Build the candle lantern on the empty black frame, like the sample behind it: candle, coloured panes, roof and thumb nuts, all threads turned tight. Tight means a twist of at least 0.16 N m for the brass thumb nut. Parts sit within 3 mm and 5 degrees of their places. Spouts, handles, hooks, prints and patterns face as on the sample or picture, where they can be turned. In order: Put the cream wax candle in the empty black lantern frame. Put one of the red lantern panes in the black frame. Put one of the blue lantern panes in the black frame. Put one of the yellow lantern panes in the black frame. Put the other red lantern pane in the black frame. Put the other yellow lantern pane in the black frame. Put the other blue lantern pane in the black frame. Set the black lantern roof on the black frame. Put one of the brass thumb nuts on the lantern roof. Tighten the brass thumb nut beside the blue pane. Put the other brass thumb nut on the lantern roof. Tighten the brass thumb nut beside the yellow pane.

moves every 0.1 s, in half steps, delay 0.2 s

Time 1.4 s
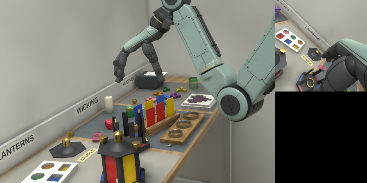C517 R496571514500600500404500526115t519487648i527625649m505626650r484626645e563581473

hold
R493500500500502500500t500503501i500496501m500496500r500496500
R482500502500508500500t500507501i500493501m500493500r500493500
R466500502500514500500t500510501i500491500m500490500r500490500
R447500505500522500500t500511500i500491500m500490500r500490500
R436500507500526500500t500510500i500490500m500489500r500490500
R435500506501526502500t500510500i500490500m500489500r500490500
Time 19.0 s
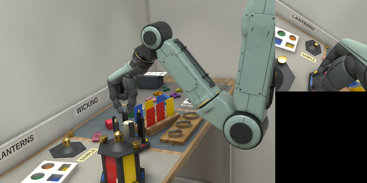C517 R484593500500600500417500556004t520540648i521573650m508552590r487548580e566595458

B493500508
R498502504 B495500494
B490500481
B482500469
R508496497 B475501458
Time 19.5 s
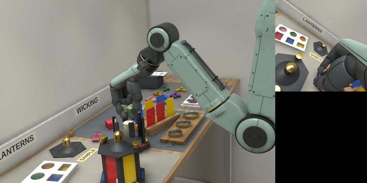C517 R487594496500600500416500555004t520539648i521573650m508552590r487548580e571595454

R506496498 B469501450
B466502445
B464502442
B464502443
R502500499 B465502445
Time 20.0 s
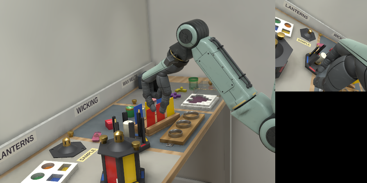C517 R515593506500600500429500570004t520539648i521573650m508552590r487548580e588595448

B468501449
B472501456
B478501464
B485501475
R497502502 B493500489
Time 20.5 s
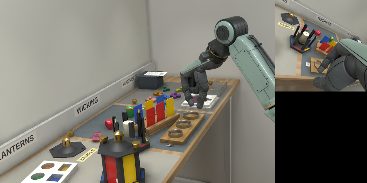C517 R542593509500600500443500582004t520539648i521573650m508552590r487548580e604595440

R496502500
hold
hold
hold
hold
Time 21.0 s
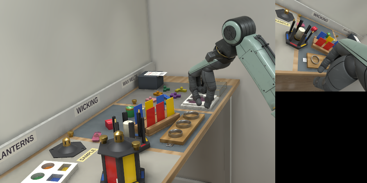C517 R544594509500600500444500583004t520539648i521573650m508552590r487548580e605595439

hold
hold
Ri500501501
Rt499493502i500509502m500500506
Rt499477503i502526503m499507528
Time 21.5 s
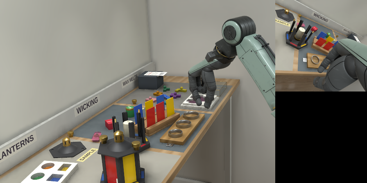C517 R544594509500600500444500583004t520539648i521574650m508552590r487548580e605595439

Rt500465502i503534501m498535551
Rt501462499i506535499m498562550
Rt501474497i507527496m499556528
Rt500482496i506515497m503538507
Ri504507499m503518500
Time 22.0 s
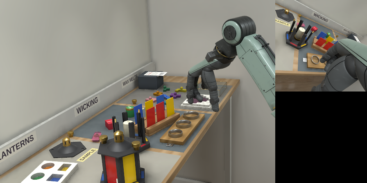C517 R545594509500600500444500583098t520496650i527618651m505608650r487548580e605595439

hold
hold
R494500506t500505501i500499501m500499500
R490502514500498500500t500509502i500496501m500495500
R483504525500496500500t500511501i500493501m500492500
